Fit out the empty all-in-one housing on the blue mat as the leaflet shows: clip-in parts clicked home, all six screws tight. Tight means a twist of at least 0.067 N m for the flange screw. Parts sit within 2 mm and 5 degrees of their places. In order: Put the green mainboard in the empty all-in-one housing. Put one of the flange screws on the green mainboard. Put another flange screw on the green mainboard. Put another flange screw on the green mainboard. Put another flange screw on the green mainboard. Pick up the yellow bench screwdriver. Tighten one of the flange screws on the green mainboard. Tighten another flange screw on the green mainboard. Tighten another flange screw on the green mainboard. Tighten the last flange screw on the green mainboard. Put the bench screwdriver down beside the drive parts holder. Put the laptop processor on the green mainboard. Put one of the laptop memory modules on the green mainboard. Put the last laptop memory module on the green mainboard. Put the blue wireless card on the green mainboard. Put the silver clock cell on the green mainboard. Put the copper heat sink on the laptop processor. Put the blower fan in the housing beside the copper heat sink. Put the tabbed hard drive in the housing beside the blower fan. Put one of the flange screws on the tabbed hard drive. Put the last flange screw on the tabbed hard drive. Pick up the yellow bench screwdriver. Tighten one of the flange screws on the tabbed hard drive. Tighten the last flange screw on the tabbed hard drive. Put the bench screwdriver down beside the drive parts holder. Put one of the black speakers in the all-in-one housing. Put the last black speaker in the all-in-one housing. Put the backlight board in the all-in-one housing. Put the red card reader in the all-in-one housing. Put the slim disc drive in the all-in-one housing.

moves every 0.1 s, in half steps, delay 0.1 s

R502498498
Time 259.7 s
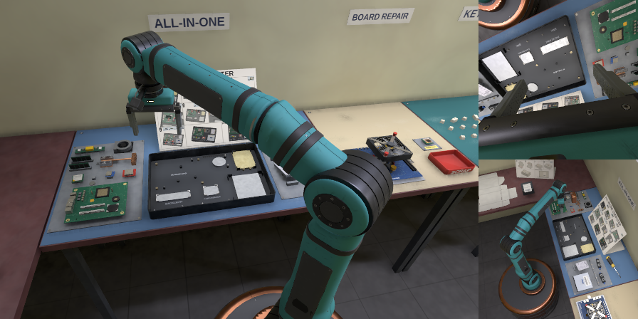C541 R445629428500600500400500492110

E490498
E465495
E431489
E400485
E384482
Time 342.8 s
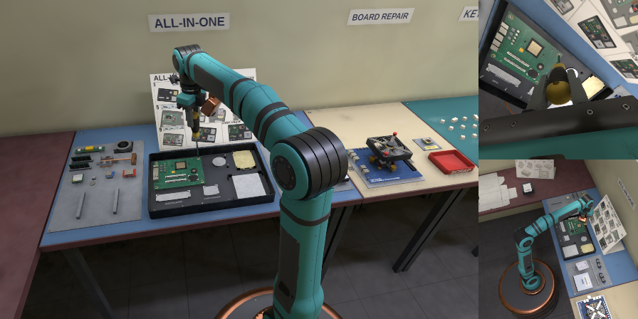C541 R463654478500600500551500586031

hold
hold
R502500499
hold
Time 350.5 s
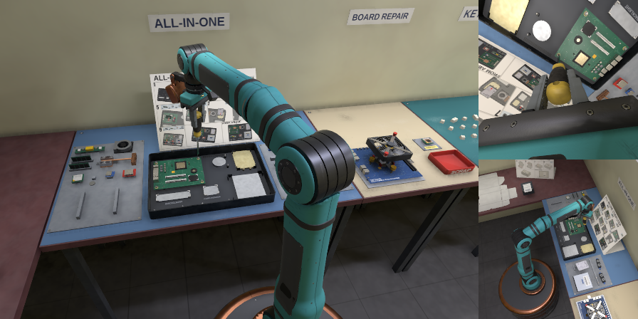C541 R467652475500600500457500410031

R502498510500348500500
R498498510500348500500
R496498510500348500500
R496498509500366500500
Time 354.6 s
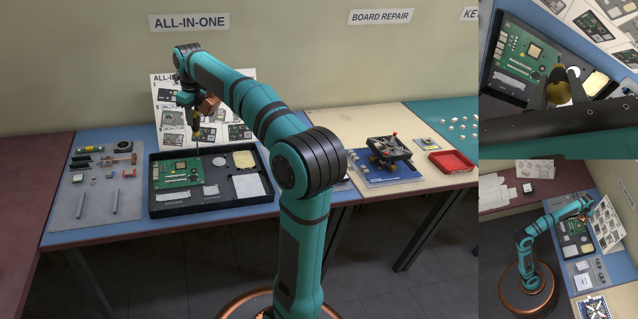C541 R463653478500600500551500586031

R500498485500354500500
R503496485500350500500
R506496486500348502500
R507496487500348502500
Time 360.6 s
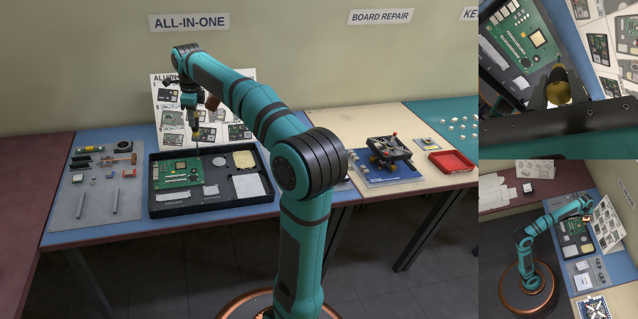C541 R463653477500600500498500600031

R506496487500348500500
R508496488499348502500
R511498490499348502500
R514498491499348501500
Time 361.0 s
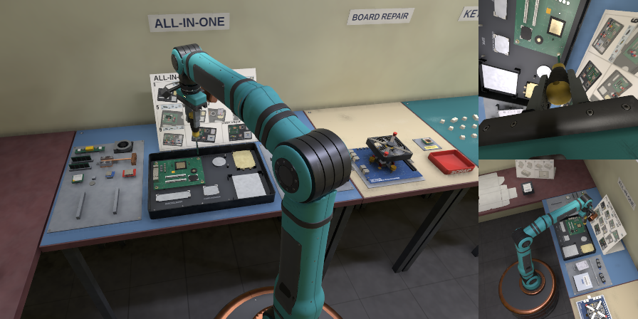C541 R463652475500600500425500566031

R514498492500350500500
R515496495501352502500
R514496497500354502500
R514496500500354502500
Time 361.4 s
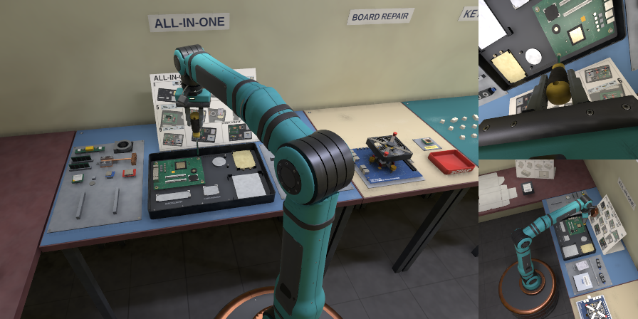C541 R465653474500600500400500490031

R512496502500354500500
R511496505500354500500
R510496507500354500500
R508496509500354500500
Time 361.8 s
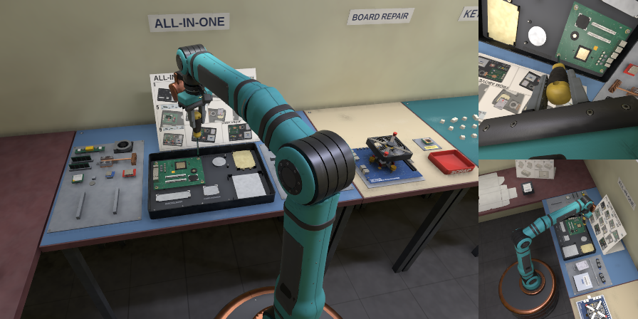C541 R467653475500600500437500422031

R507496510500352500500
R504496511500350500500
R502498512498348500500
R500498512498348502500
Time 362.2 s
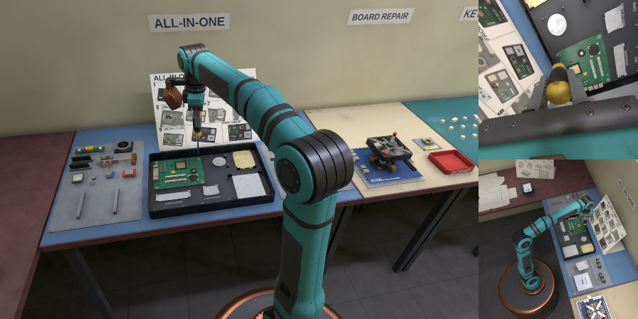C541 R468652477500600500513500401031

R498498510500348502500
R497502507500376500500
R498508503500422500500
R501510499500490500500
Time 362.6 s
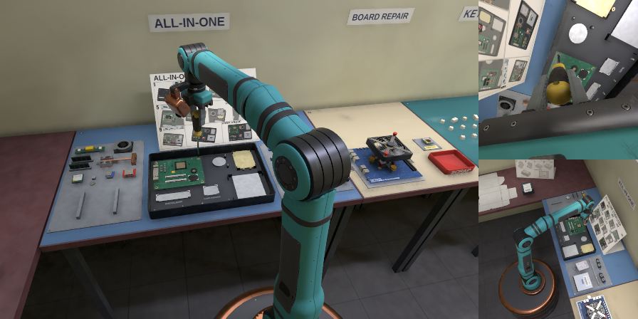C541 R467653478500600500578500437031

R505508494500560500500
R509502489500610500500
R510500487499638498500
R506500487498648499500
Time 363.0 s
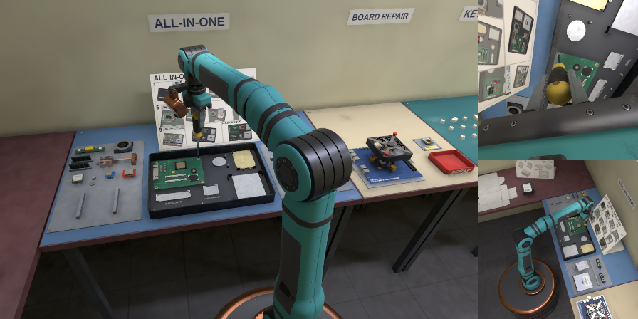C541 R467654478500600500557501418031

R503500486498650499500
R500500485498648499500
R499500486500646500500
R497500486500646500500
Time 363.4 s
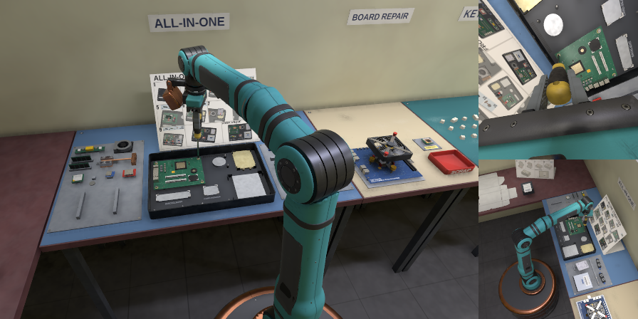C541 R467654476500600500480500402031

R494500487499646498500
R492500490499646498500
R491500492499646498500
R491500493500648500500
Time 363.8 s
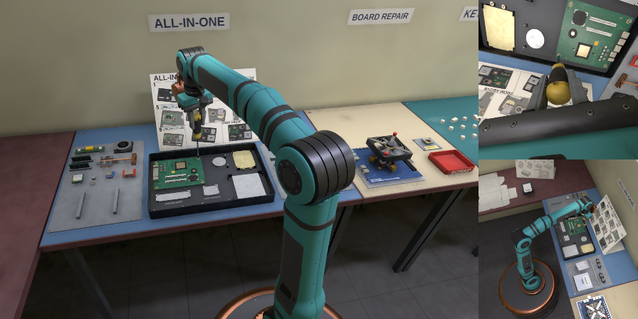C541 R466654475500600500416500446031

R489500495500648500500
R490500497500646500500
R490500501500646500500
R491500505500650500500
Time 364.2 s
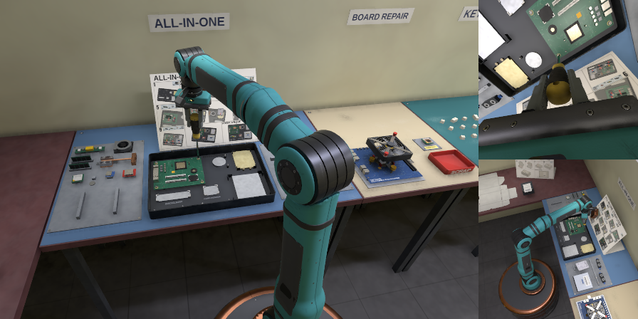C541 R465654474500600500403500523031

R492500507500652500500
R493500509500654500500
R497500511500652500500
R499500512500652500500
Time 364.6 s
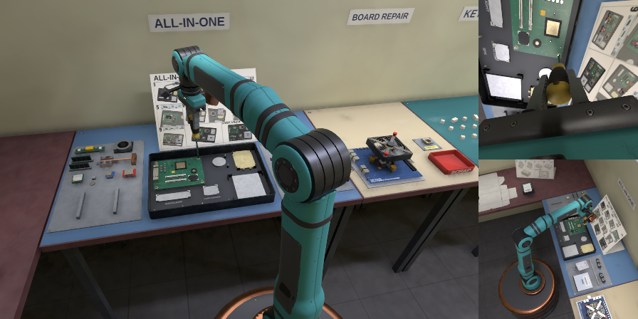C541 R463654475500600500450500587031

R501500512500654500500
R506500511500654500500
R506498510500646498500
R506490507500604500500
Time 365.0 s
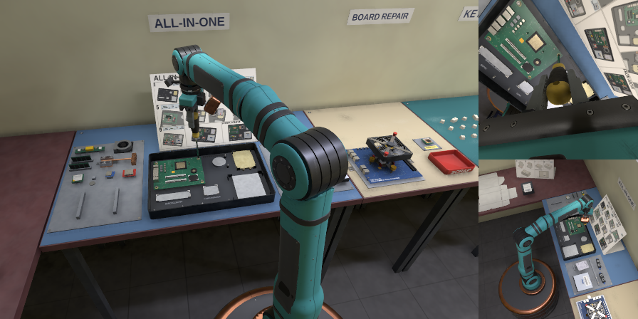C541 R463654477500600500531500595031

R505484502500548500500
R502482496500474500500
R499488491500412500500
R497494488500374500500
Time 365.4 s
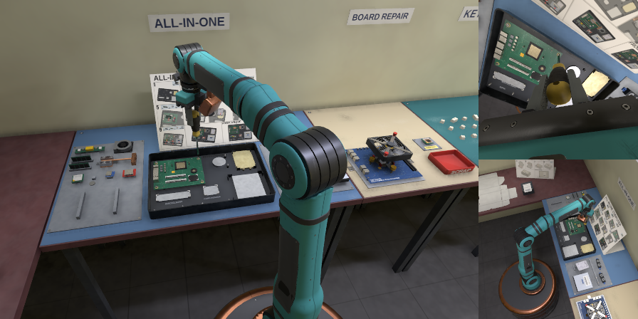C541 R463653478500600500551500586031

R497498486500356500500
R502496485501350502500
R505496484502348502500
R508496487502348502500
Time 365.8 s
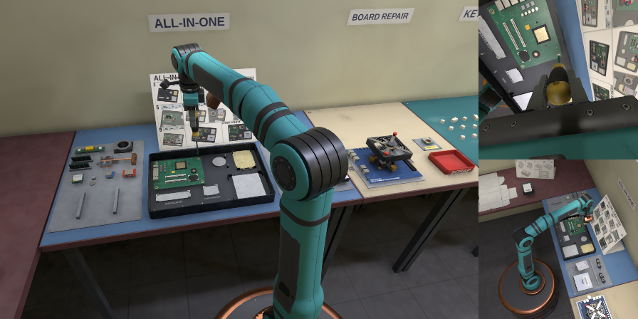C541 R463653476500600500477500597031

R508496488502350501500
R511498490500350500500
R514498491500348500500
R514498492500348500500
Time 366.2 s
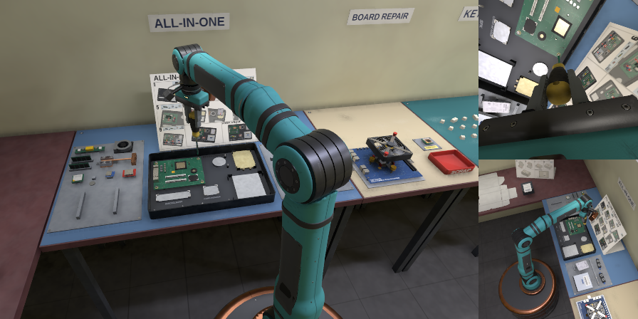C541 R464653475500600500413500549031

R515496495501350502500
R514496497500354502500
R514496500500354502500
R512496502500356500500
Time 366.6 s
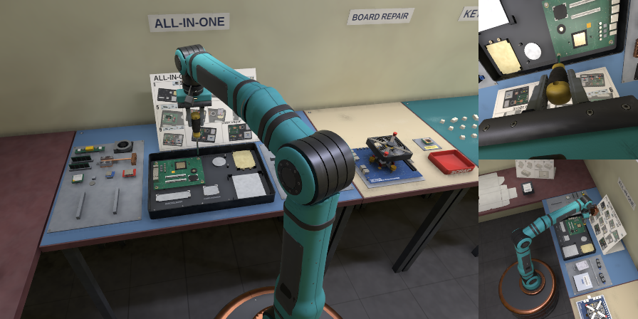C541 R466653474500600500404500471031

R511496505500354500500
R510496507500354500500
R508496509500352500500
R507496510500352500500
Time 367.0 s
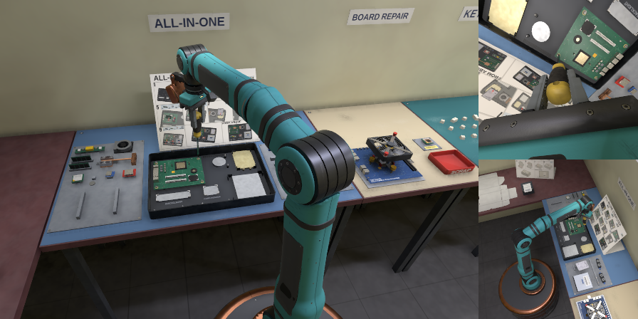C541 R467653475500600500454500411031

R504496511500350500500
R502498512500348500500
R500498510498348500500
R498498510498348500500
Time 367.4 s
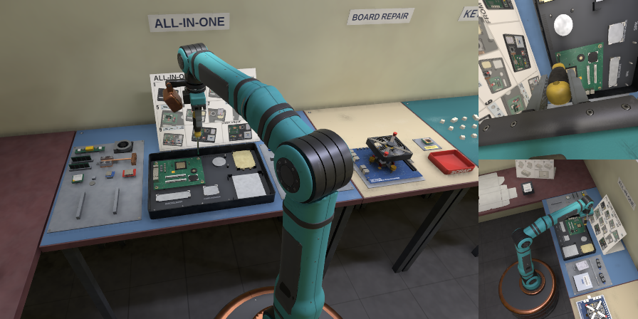C541 R467652477500600500533500406031

R497498507499378502500
R499498504500422500500
R501496501500462500500
R502496499
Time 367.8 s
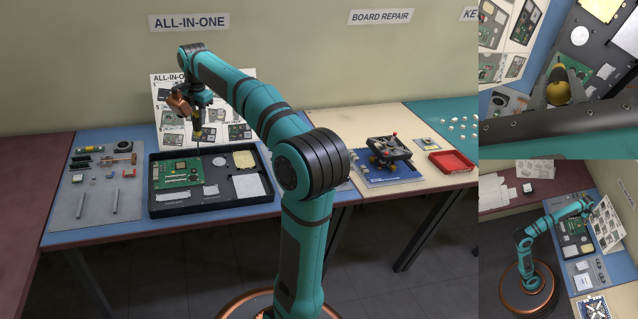C541 R467653478500600500582500442031

hold
hold
R502498499
R502504499
R503512498500506500500
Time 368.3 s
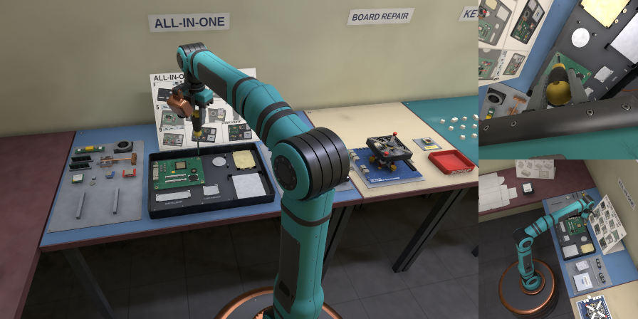C541 R467653478501600500584499445031

R506510494500546500500
R506506491501590502500
R509502489500628500500
R507500487499644499500
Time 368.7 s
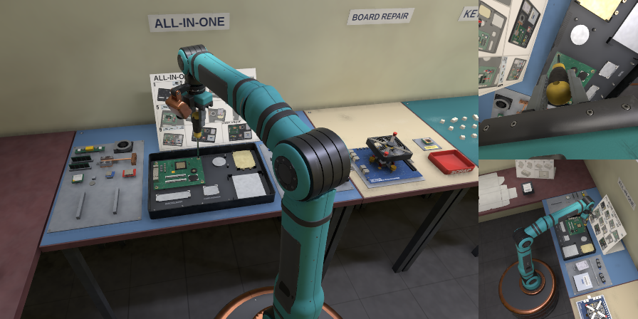C541 R467654478500600500572500431031

R505500486498648499500
R502500486498648499500
R500500484500648500500
R498500486500648500500
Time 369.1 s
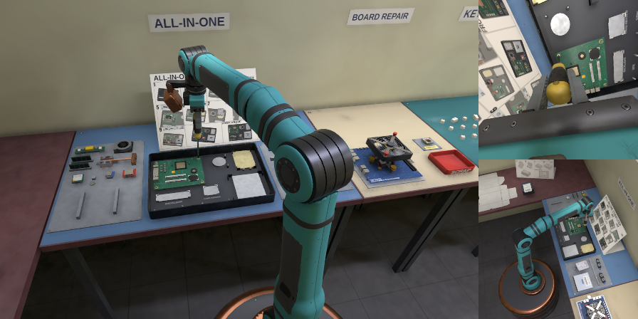C541 R468654476500600500502500400031

R496500487500646500500
R494500490500646500500
R492500491499646498500
R490500493500646500500
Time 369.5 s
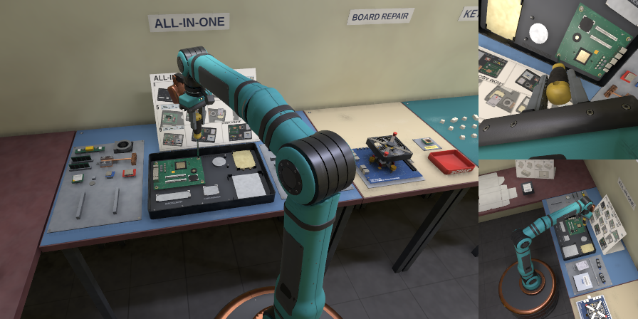C541 R467654475500600500430500429031

R489500495500646500500
R490500498500646500500
R490500500500648500500
R490500502500648500500
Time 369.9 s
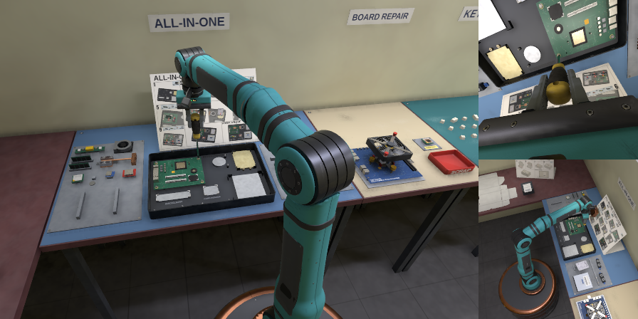C541 R465654474500600500400500500031

R491500504500650500500
R492500508500652500500
R494500509500654500500
R497500511500654500500
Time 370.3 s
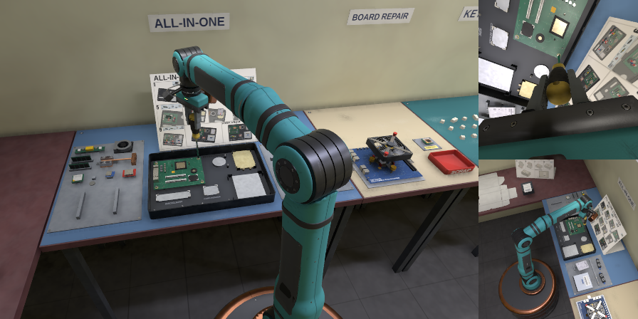C541 R463654475500600500431500573031

R500500512500654500500
R504500512500654500500
R507500511500654500500
R507496508500630500500
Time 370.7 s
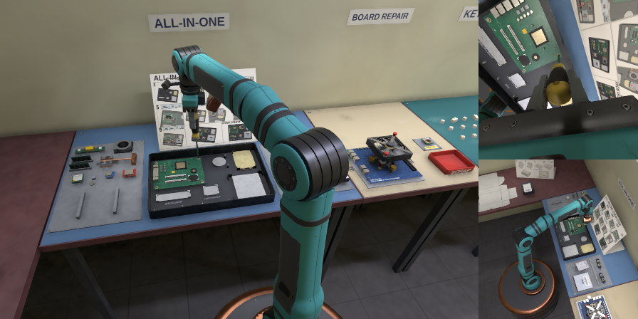C541 R463654477500600500508500600031

R506488505
R502484499499518498500
R499484496500448500500
R497490490500396500500
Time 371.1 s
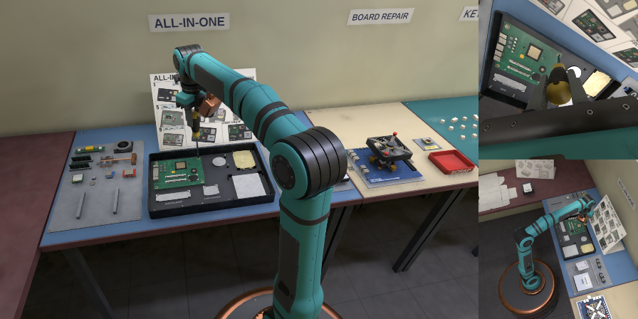C541 R463653478500600500558500582031

R499496487500366500500
R500496485500354500500
R503496485500350500500
R504496486500348502500
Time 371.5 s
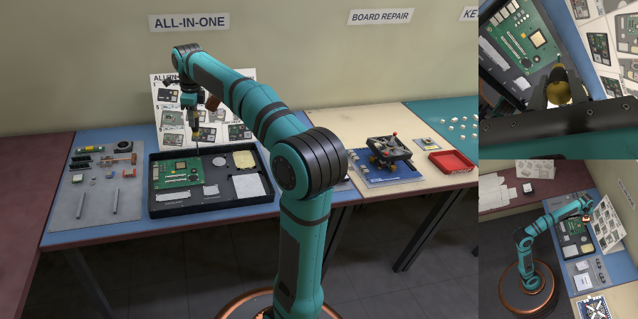C541 R463653477500600500499500600031

R507498487502348502500
R509498489502348501500
R513498489502350501500
R513496491500350500500
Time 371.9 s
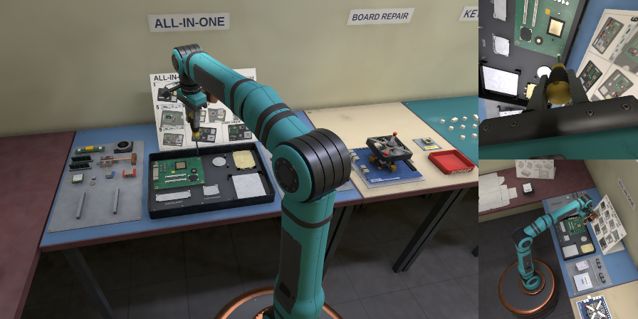C541 R463653475500600500426500567031

R515496494500350500500
R514496497500352500500
R514496500500354502500
R514496501500354502500
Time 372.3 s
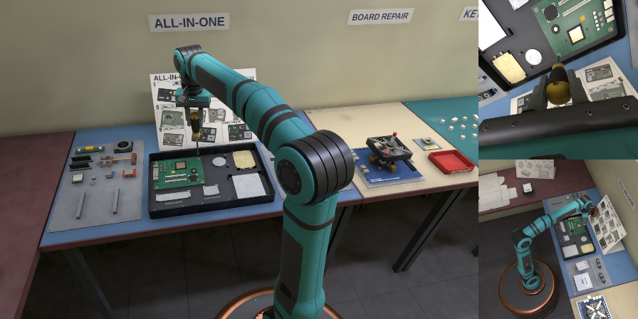C541 R465653474500600500400500492031

R513496504499354502500
R511496505500354500500
R509496507500354500500
R508498509500352500500
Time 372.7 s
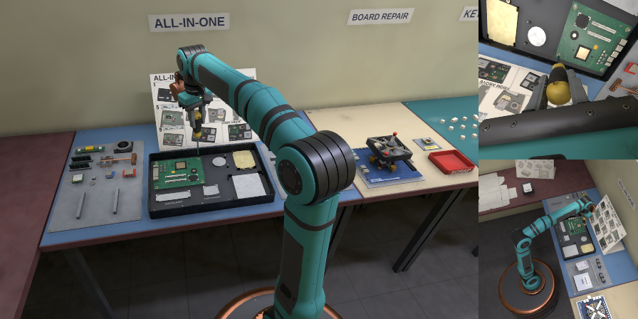C541 R467653475500600500436500424031

R506498511500350500500
R504498511500350500500
R501496510500348500500
R499496510500348500500
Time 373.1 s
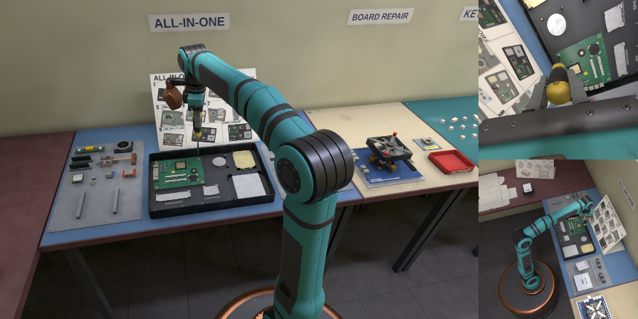C541 R468653477500600500511500401031

R497498510500356500500
R497506505498394499500
R499512502498446499500
R503510497500520500500
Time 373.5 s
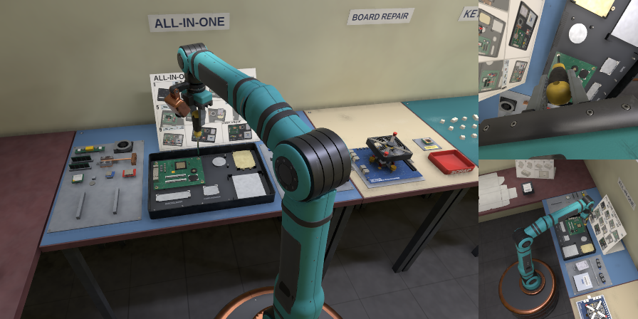C541 R467653478500600500577500436031

R507506493500582500500
R509502488500624500500
R507500487499644499500
R505500486498650499500
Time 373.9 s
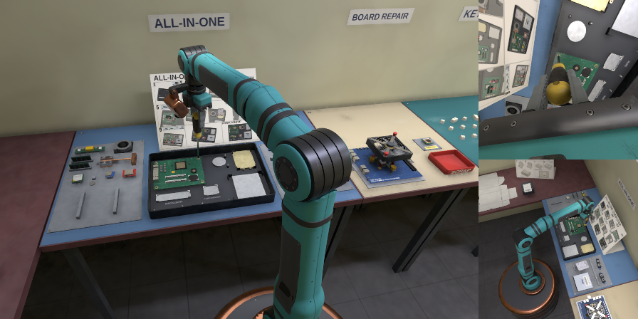C541 R467654478500600500558500419031

R502500486498650499500
R502500484500648500500
R498500486500648500500
R496500487500648500500
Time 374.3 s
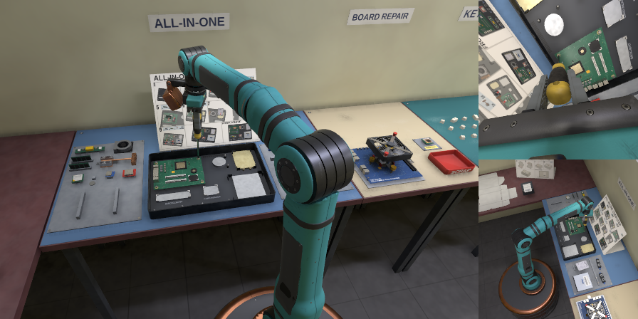C541 R468654476500600500482500402031

R493500488499648498500
R492500491499648498500
R490500493500648500500
R489500495500648500500
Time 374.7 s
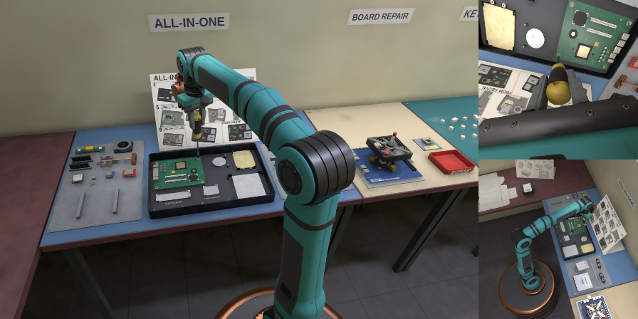C541 R466654474500600500417500444031

R488500497501646498500
R490500500500646498500
R490500502500648500500
R493500506500652500500
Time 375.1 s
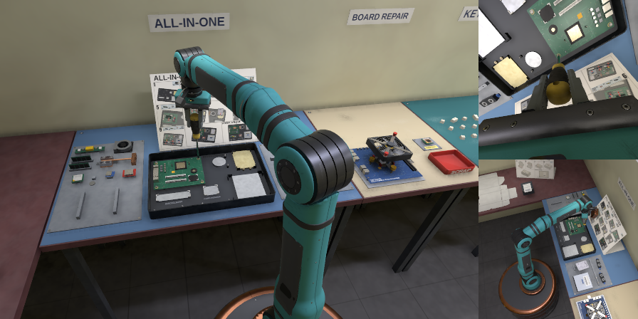C541 R464654474500600500402500520031

R494500507500654500500
R496500508500654500500
R499500510500654500500
R500500512501654498500
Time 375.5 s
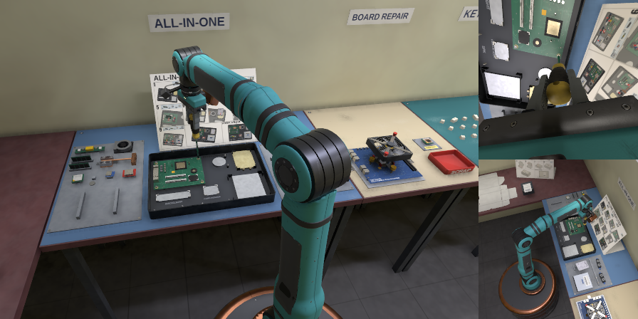C541 R463654475499600500448500585031

R502500511499654497500
R505500511500656498500
R507500508500634500500
R507500504500592500500
